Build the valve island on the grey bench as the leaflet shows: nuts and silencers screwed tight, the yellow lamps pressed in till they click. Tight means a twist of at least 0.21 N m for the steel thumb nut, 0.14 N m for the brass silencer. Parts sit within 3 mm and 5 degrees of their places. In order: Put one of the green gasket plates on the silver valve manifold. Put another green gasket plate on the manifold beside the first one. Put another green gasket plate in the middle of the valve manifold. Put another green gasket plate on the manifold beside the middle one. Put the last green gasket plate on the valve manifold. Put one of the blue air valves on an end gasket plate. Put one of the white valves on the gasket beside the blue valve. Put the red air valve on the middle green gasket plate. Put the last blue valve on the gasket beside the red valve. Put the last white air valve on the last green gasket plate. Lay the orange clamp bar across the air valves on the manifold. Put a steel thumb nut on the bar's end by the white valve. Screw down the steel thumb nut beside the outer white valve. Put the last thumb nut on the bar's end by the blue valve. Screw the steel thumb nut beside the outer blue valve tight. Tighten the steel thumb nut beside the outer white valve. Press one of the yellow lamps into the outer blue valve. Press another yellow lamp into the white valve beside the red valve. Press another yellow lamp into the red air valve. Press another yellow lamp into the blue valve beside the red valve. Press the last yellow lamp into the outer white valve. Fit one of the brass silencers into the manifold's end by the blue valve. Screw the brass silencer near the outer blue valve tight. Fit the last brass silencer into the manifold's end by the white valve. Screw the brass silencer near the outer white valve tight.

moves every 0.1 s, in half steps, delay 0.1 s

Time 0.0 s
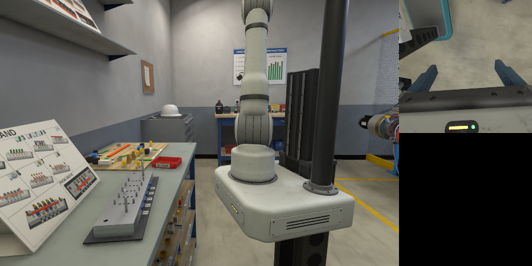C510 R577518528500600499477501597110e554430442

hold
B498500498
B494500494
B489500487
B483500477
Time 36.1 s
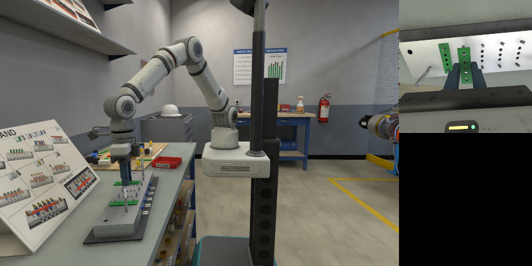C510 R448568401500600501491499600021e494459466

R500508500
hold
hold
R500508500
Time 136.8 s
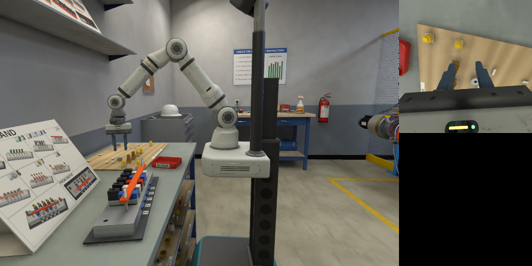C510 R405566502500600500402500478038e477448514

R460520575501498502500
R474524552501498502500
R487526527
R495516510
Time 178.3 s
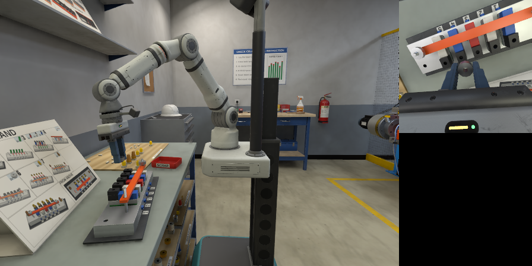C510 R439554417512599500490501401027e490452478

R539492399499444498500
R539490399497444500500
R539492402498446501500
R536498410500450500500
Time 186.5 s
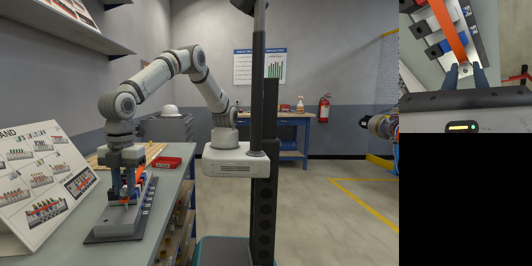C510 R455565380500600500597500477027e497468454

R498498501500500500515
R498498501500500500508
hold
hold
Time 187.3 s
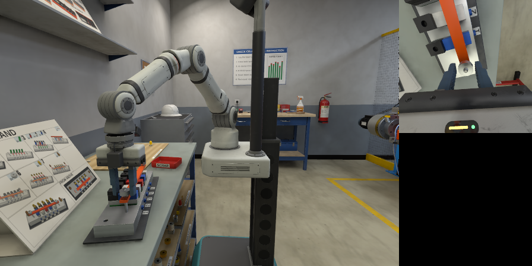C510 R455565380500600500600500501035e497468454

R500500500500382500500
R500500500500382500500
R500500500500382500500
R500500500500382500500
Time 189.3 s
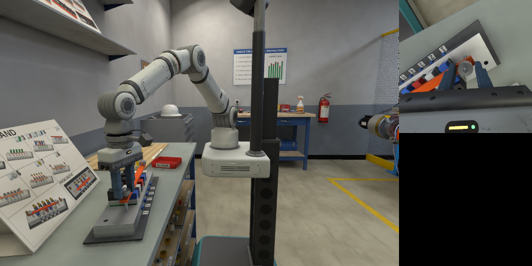C510 R455565380500600501471501404035e497468454

R500500500500382500500
R501500502500382500500
R500500500500390500479
R500500500500430500500
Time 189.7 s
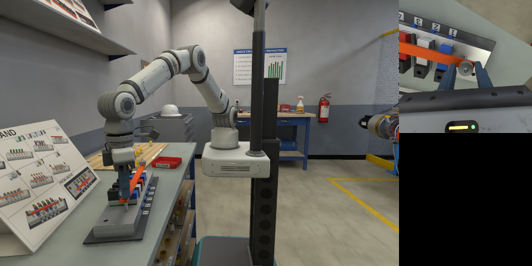C510 R455565380500600501554501416035e497468454

R500500500500474500500
hold
hold
hold
R500500500500508500500
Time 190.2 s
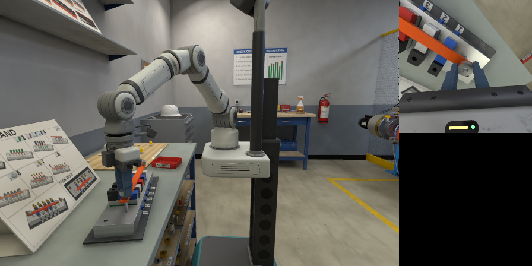C510 R455565380500600501571501429027e497468454

R500500500500550500500
R500500500500594500500
R500500500500614500500
R500500500500616500500
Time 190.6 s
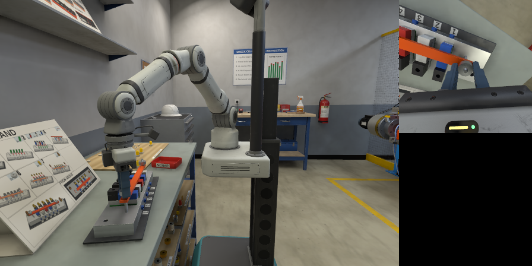C510 R455565380500600501541501409027e497468454

R500500500500618500500
R500500500500618500500
R500500500500618500500
R500500500500618500500
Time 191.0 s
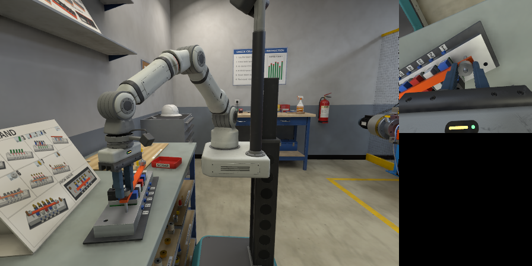C510 R455565380500600501456501410027e497468454

R500500500500618500500
R500500500500618500500
R500500500500618500500
R500500500500618500500
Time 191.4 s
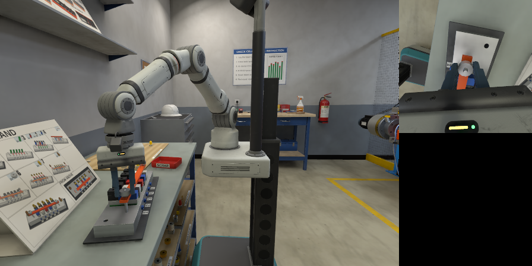C510 R455565380500600500403500476027e497468454

R500500500500618500500
R500500500500618500500
R500500500500618500500
R498500501502618499500
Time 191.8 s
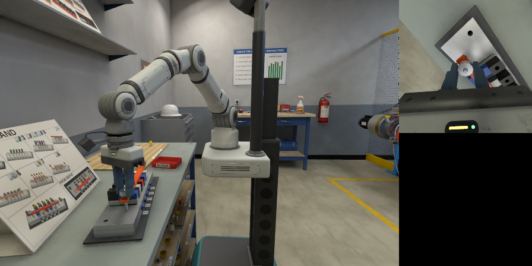C510 R455565380500600500420500560027e497468455

R498500501502618499500
R498500501500618500500
R498500501500618500500
R498500501500618500500
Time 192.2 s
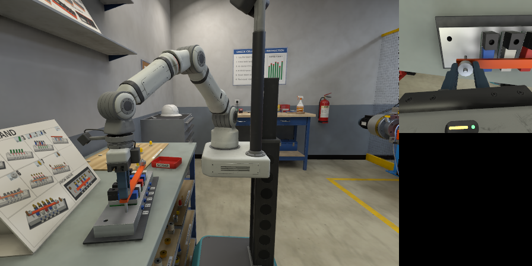C510 R455565380500600500495500600027e497468454

R498500501501618502500
R498500501501618502500
R498500501500618500500
R498500501500618500500
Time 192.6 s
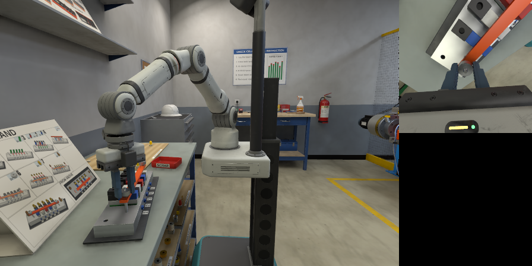C510 R455565380500600501574500568027e497468454

R498500501500618500500
R498500501500610500500
R498500501500570500500
R498500501500526500500
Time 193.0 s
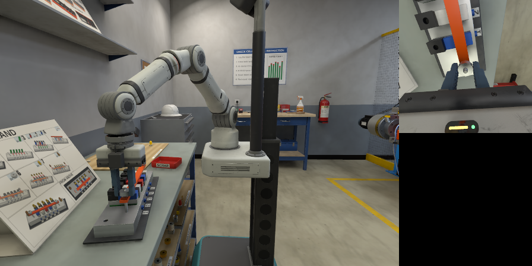C510 R455565380500600500599500489027e497468454

hold
hold
R498500501500498500514
R498500501500498500508
hold
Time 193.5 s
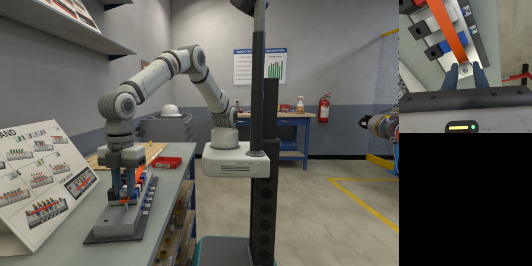C510 R455565380500600500597500477027e497468454

hold
R502498499500492500500
R503498500500452500500
R501500502500406500500
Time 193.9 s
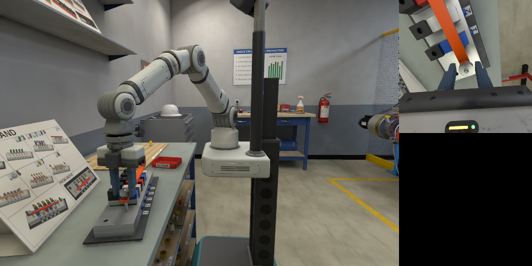C510 R455565380500600500598500479035e497468454

R500500500500386500500
R500500500500382500500
R500500500500382500500
R500500500500382500500
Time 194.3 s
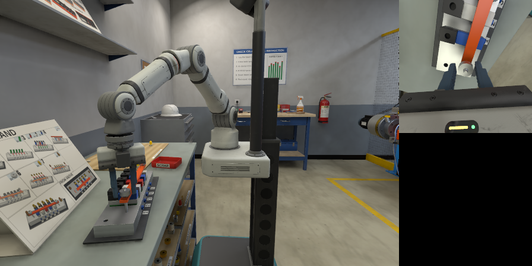C510 R455565380500600501584500553035e497468454

R500500500500382500500
R500500500500382500500
R500498500500382500500
R500498500500382500500
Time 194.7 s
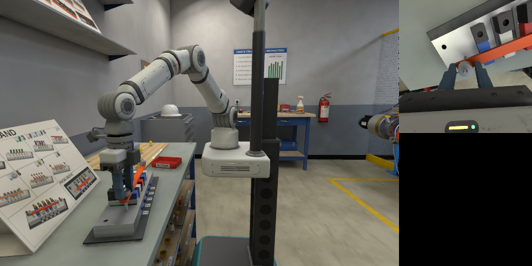C510 R455565380500600501513499599035e497468454

R500500500500382500500
R500500500500382500500
R500500500500382500500
R500500500500384500500
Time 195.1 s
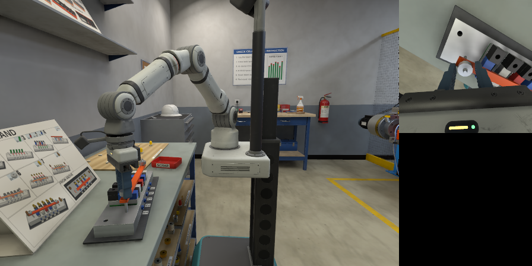C510 R455565380500600501431500573035e497468454

R500500500500384500500
R500500500500382500500
R500500500500382500500
R500498500500382500500
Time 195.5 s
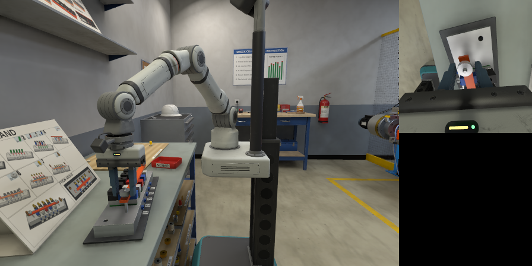C510 R455565380500600501400500494035e497468454

R500498500500382500500
R501500502500382500500
R501500502500382500500
R500498500498382501500
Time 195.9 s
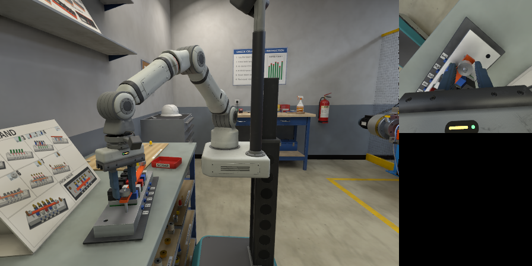C510 R455565380500600501441501419035e497468454

R500498500498382501500
R500500500500382500500
R500500500500382500500
R500500500500390500479
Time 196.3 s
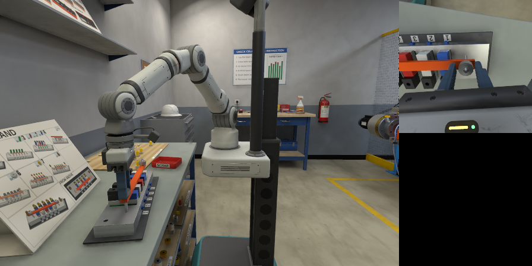C510 R455565380500600501514501401035e497468454

R500500500500432500500
R500500500500476500500
hold
R498500501500500500500
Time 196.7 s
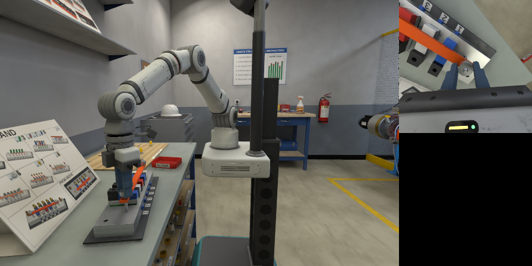C510 R455565380500600501570501429028e497468454

hold
R498500501500508500500
R500500500500550500500
R500500500500594500500
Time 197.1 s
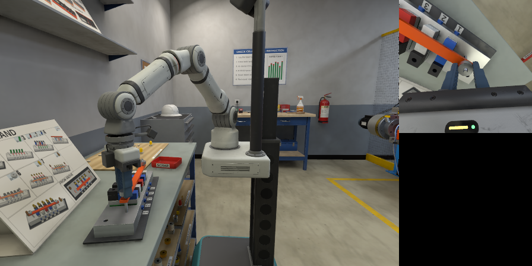C510 R455565380500600501566501425027e497468454

R500500500500614500500
R500500500500616500500
R500500500500618500500
R500500500500618500500
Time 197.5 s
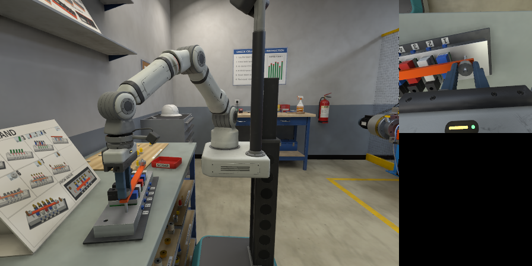C510 R455565380500600501499501400027e497468454

R500500500500618500500
R500500500500618500500
R500500500500618500500
R500500500500618500500
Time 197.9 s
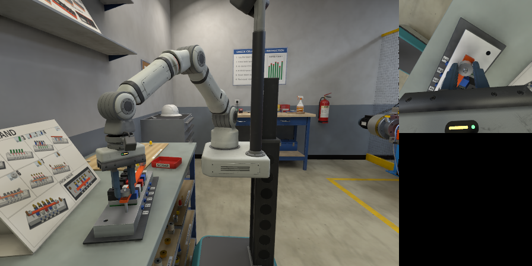C510 R455565380500600501416500446027e497468454

R500500500500618500500
R500500500500618500500
R500500500500618500500
R500500500500618500500
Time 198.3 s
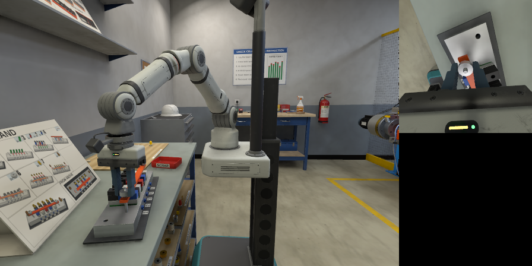C510 R455565380500600501405500530027e497468454

R498500501500618500500
R498500501500618500500
R498500501500618500500
R498500501500618500500
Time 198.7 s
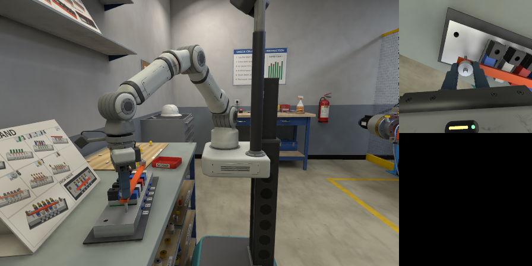C510 R455565380500600501463499593027e497468454

R498500501500618500500
R498500501500618500500
R498500501500618500500
R498500501500618500500
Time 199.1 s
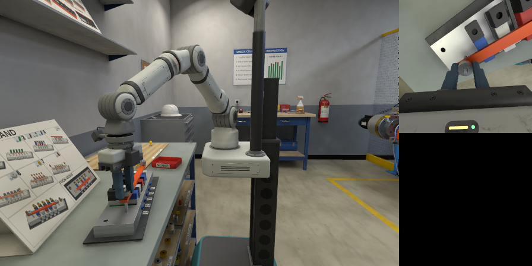C510 R455565380500600501548500588027e497468454

R498500501500618500500
R498500501500618500500
R498500501500618500500
R498500501500610500500
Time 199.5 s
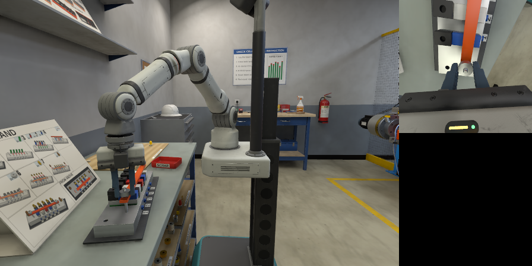C510 R455565380500600501598500519027e497468454

R498500501500570500500
hold
hold
hold
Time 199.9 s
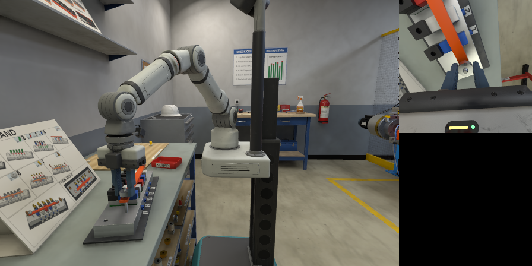C510 R455565380500600501597501477027e497468454

R498500501500500500515
R498500501500500500508
hold
hold
R502500499500472500500
